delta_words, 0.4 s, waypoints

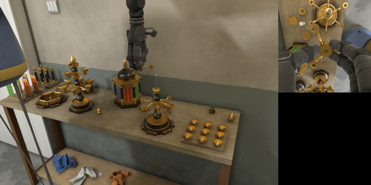R -17 337 974, 0 100 0, -44 1 -90, 19, tips 0 -22 176, 15 19 178, -15 20 178. Camera 643, -3 44 90, 100 6 0

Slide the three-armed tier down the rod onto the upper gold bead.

R right 8 up 2 near 8 cw 1 close 15t500510497i500492498m500491496
